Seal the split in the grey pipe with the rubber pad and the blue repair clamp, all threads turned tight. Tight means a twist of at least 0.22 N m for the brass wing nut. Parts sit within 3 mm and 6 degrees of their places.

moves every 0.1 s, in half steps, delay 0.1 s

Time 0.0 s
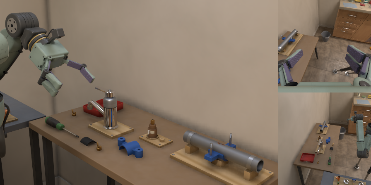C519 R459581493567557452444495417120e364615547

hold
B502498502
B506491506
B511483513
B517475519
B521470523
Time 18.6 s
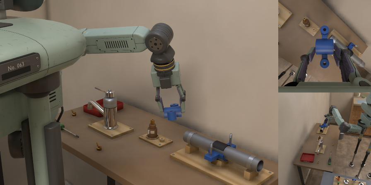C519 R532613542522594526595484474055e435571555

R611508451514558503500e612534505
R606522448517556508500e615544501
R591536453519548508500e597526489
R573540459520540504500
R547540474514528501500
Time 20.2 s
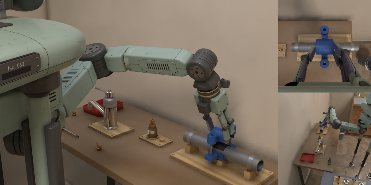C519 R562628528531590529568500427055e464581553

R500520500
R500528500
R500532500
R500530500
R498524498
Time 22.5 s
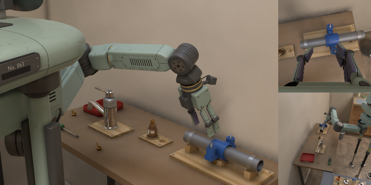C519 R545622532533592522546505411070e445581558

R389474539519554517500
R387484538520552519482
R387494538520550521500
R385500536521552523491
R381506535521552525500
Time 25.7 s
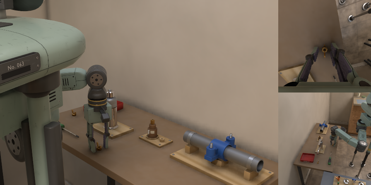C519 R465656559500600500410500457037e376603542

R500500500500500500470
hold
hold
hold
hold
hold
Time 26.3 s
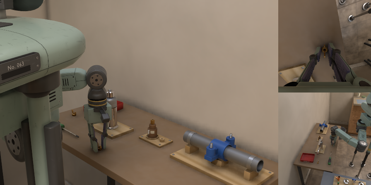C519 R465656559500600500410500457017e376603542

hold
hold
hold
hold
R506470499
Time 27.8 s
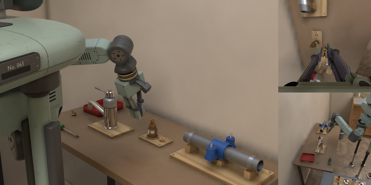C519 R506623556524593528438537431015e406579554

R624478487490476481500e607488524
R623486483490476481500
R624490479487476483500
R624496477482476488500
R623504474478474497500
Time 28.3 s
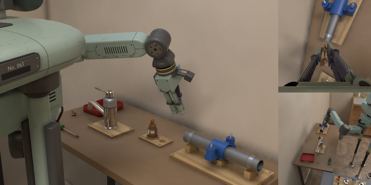C519 R539618551532592524461536415015e437576557

R618512469475474513500
R612520466470474526500
R600530467470476532500
R583538469476478532500
R550540480487486522500
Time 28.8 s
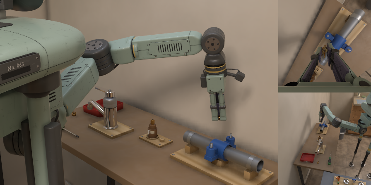C519 R569622542509599505479507402015e478579546

R525538489493492515500
R509526498
R504512501
hold
hold
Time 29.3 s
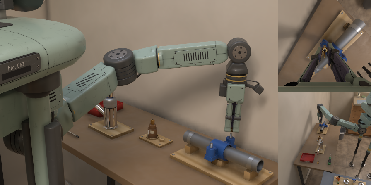C519 R574629539500600500484500401015e485582542

hold
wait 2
R500504500
R502510502
R502512502500510500500
R500508500500522500500
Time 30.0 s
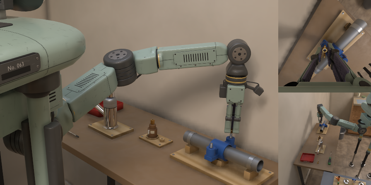C519 R574631540500600500481500402015e485583543

R500506500500528500500
R500506500500528500500
R500508500500528500500
R500508500500524500500
R500508500500516500500
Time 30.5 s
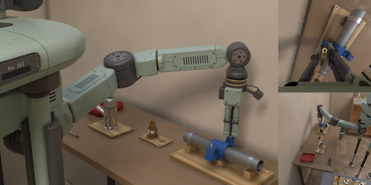C519 R574633540500600500457500410015e485584543

R500508500
R500508500
hold
hold
R500504500500546500500
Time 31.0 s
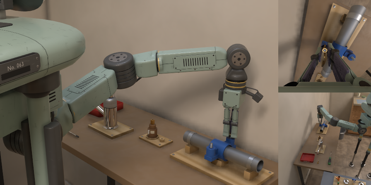C519 R574634540500600500455500411015e485585544

R500504500500592500500
R500504500500610502500
R500504500500608502500
R500502500500612500500
R500502500500612500500
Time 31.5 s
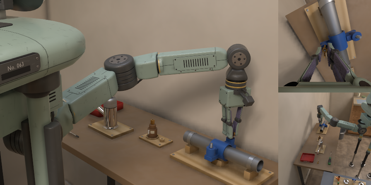C519 R574634540500600500401500485015e485587544

R500502500500610500500
R500502502500604500524
R500502502500566500500
R500502500500524500500
hold
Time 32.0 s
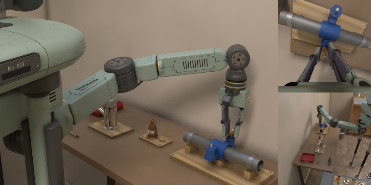C519 R574634540500600500415500553029e485589544

hold
hold
R498500500
R484498488500494500500
R470494479500486500500
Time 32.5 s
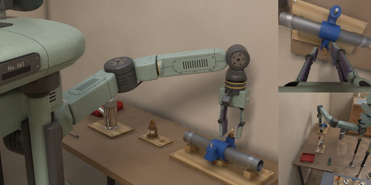C519 R573634538500600500414500551039e484589545

R462494485500484500500
R460498497500482500500
R461502510500482502500
R465502521500484502500
R481500531500484502500
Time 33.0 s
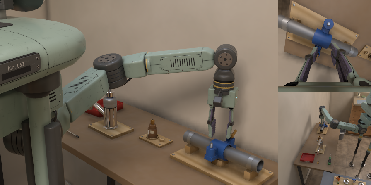C519 R563633539501600501407500537039e474587551

R498500534500484502500
R511500535500482500500
R515500532500482500500
R526500520500484500500
R536500506500484500500
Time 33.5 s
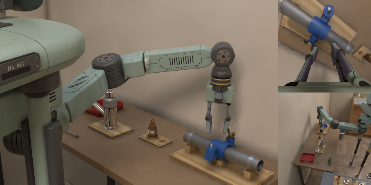C519 R566633547500600500402500522039e477587549

R541500491500484500500
R539500482500482498500
R525500469502482498500
R509500459502484500500
R498500452500484500500
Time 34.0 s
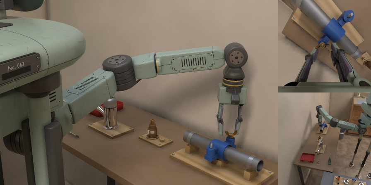C519 R573633541499600501400499506039e484587545

R492500455498484500500
R479500467500484500500
R468500480500484500500
R459498491500484500500e464504523
R461498501498484500500e464506523
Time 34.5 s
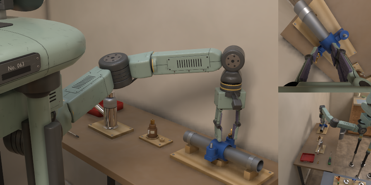C519 R567633533500600501400500490040e479586548

R470500516498482500500
R481500531500482502500
R490502537500484502500
R498502538500484500500
R513500532500482500500
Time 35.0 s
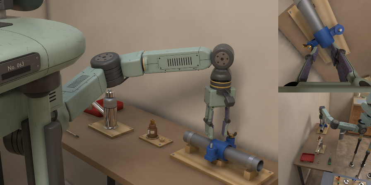C519 R562633540500600500403500475039e474587551

R530500521500482500500
R541500509500484500500
R541500501502484500500
R536500486502482500500
R527500473500484498500
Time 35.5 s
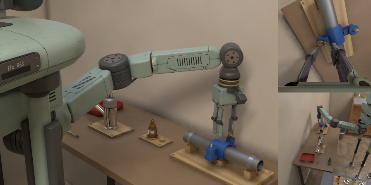C519 R571633542499600500409499459039e483587546

R515498479500492498500
hold
R500500498
hold
hold
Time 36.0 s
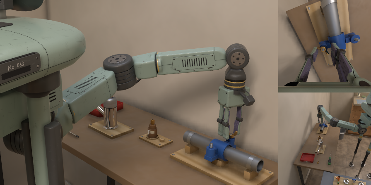C519 R573633539500600500410500456040e484586544

hold
R506500481500492500500
R510500465500486500500
R499500459500484500500
R484500464500482500500
R470500471498484500500
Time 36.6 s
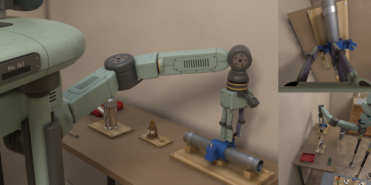C519 R573633533500600501415500447040e484586544

R465500482498484500500
R465500500500484502500
R469500518500484502500
R475500527500482502500
R480500532500482500500
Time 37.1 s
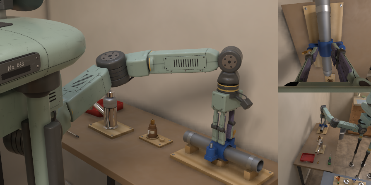C519 R565633532500600500424500435039e477585549

R496500534500484500500
R515500534500484500500
R528500529500482500500
R534500520500482500500
R540500505500484500500
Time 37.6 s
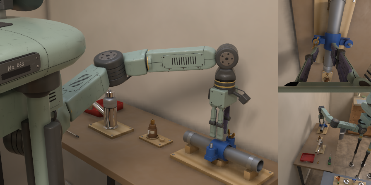C519 R568633540500600500436500423039e480585547

R540500486500484500500
R538500476502484498500
R534500469502484498500
R519500463500484498500
R501500461500484500500
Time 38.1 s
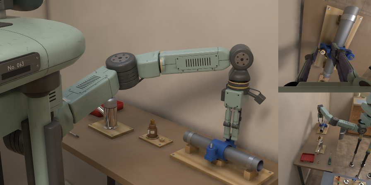C519 R577633535499600500449500414040e488585541

R486500462500484500500
R479500465500484500500
R471498483498484500500
R465498500498484500500
R464500512500482500500
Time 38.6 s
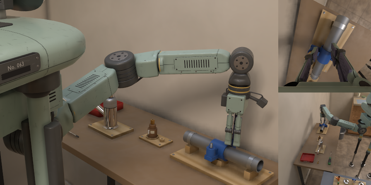C519 R572633528500600500463500407040e483583544

R467500519500482500500
R481500529500482500500
R496500536500484502500
R510500539500484502500
R520500537500484500500
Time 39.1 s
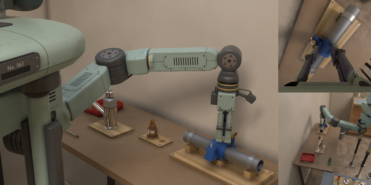C519 R567633534500600500478500402039e479583547

R532500524500482500500
R541502507500482500500
R544502496502484498500
R538502494502486498500
R508504502
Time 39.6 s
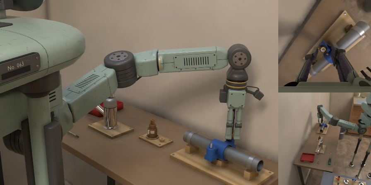C519 R577633538500600500494500400039e488584541

R479508512500496500500
R477506513
hold
hold
R500500500500502500467
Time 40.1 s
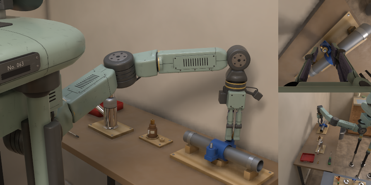C519 R574635540500600500497500400039e485584543

hold
R500500500500500500500
hold
hold
hold
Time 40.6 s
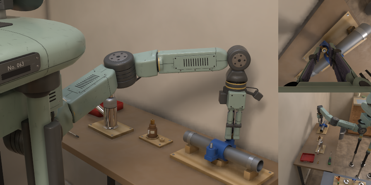C519 R574635539500600500497500400018e485584543

hold
hold
hold
hold
R500500500500542500500
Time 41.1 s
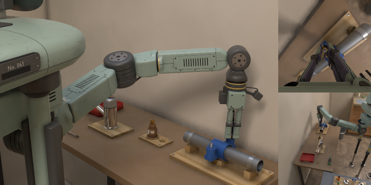C519 R574635540500600500497500400016e485584543

R500500500500582500500
R500500500500598500500
R500500500500600500500
R500500500500600500500
R500500500500592500500
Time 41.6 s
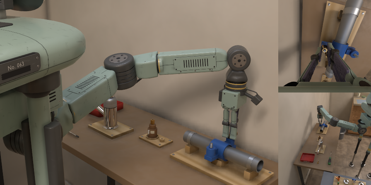C519 R574635540500600500428500430015e485586544

R500500500500560500500
hold
hold
hold
R500498500498504502520
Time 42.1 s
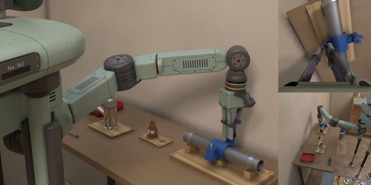C519 R574635540500600501409501458016e485587544

R500496500
hold
R500500500500502500500
hold
hold
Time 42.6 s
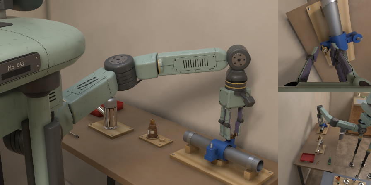C519 R574634540500600500409500459036e485587544

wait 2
R493474513
R487450530502500498500
R476438552507498489500
R467442573513498480500
R458448585516498475500
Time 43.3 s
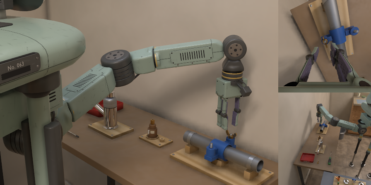C519 R571624548505600504409506459036e477581547

R453454590518498475503
R449462589519496478500
R445464590521496480500
R442468585520496482500
R438470586520496484500
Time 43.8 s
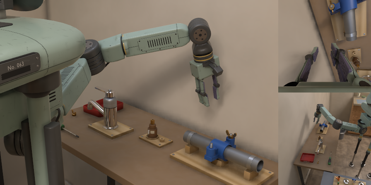C519 R558613572526594521414533460039e451577556

R432476585519496490500
R431478581515496495500
R427480580510496500500
R424484575507496506503
R421486570505494507500e455500498
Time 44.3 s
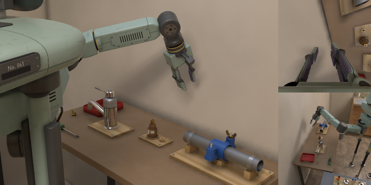C519 R538606595531588535418543462039e433576557

R419488570505494505500e455506500
R413490569505494505500
R409492566505496507500
R408494561505496507500
R410498556505494507500
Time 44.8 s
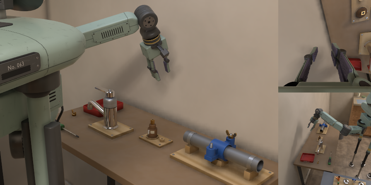C519 R515603614524588540417540461042e419576556

R406500555504494509500
R402502552504494509500
R401506547503496507500
R398510543503496507500
R399514539502494509500
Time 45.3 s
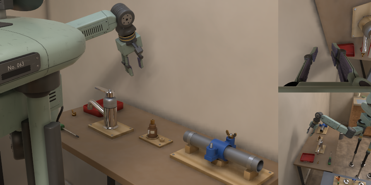C519 R489604628516588544417536458042e406577553

R398518534502494509500
R394524532498496508500
R395528528494496509500
R398534524486496509500
R403540519479496510500
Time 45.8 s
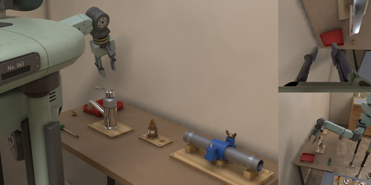C519 R461610637508590543416529454042e394580549

R407552514475496509500
R412562509474496506500
R419572506472496506500
R432580503470496504500
R449590501471496502500
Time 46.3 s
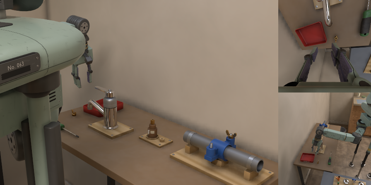C519 R437627640501598519416511446042e394588551

R467586499473498500500
R480576500479498501500
R492556498489498502500
R498532500496500501500
R500510500
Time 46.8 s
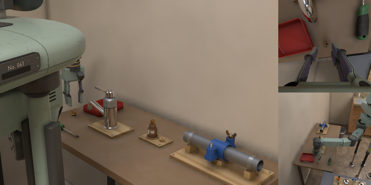C519 R430646640500600501417500443042e399596555

R502500500500500500500
R500500500
hold
hold
R497516495500502500497
R496530489500504500495
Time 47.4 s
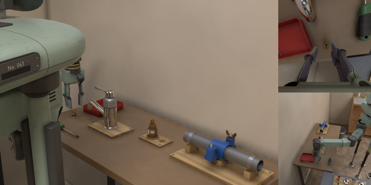C519 R430648639500600500417500444042e399597555

R496536491
R499530496500502500497
R498524498
R500520500
R500510500
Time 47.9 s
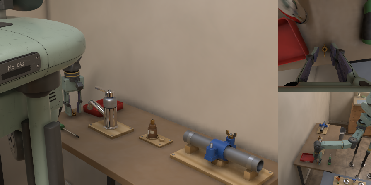C519 R430656638500600500416500446036e396601554

hold
R500500500500500500471
hold
R500502500
hold
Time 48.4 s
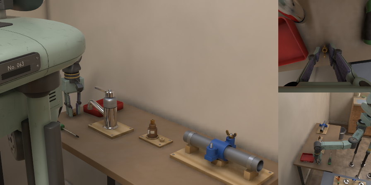C519 R430656638500600500416500446017e396601554

hold
hold
hold
hold
hold
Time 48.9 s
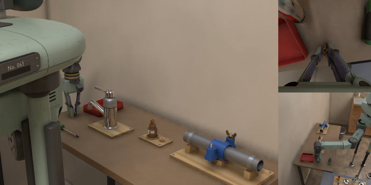C519 R430656638500600500416500446015e396601554

hold
R504466499
R511428498504498501500
R523404499516494500500e486460489
R536398496527490498500
